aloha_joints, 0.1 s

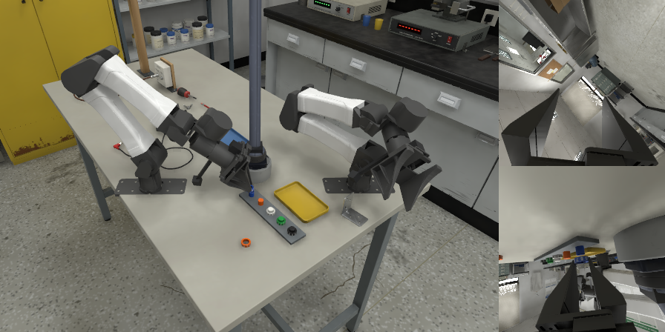R joints 77 -31 161 -4 83 -6, 110 -22 42, 7 81 -59, -100 7 -2, 23. L joints -45 -83 166 26 45 22, 262 315 129, 97 -3 -22, -11 82 -57, 75. Camera 864 -23 694, -79 1 -61, 1 100 0
[-0.782, -1.457, 2.903, 0.445, 0.787, 0.390, 1.00, 1.340, -0.538, 2.802, -0.062, 1.455, -0.108, 0.30]

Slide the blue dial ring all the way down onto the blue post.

[-0.782, -1.457, 2.903, 0.445, 0.787, 0.390, 1.00, 1.340, -0.506, 2.802, -0.079, 1.461, -0.108, 0.17]
